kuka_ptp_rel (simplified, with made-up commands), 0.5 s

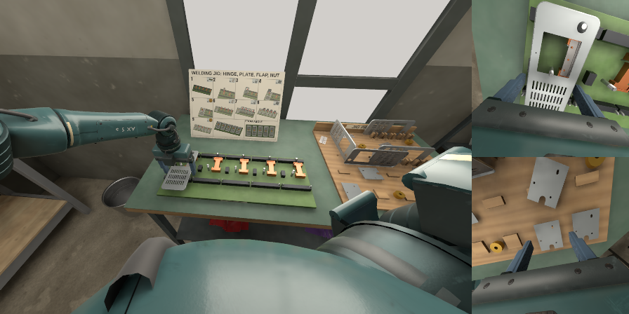R joints 101 121 -104 63 -94 83 -27, 56 -768 62, 0 -2 -100, -49 -87 2, 71. L joints 99 -1 -126 63 -64 63 26, 529 -4 35, 1 1 -100, -50 -87 -1, 95. Torso joints 383. Base. Head -25 46. Camera 102 -34 492, 63 -30 -72, -43 -90 0

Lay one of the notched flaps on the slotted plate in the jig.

L: PTP_REL {A1 2.76, A2 0.85, A3 1.30, A4 1.50, A5 0.97, A6 2.06, A7 0.13}
L: GRIP(94.3)
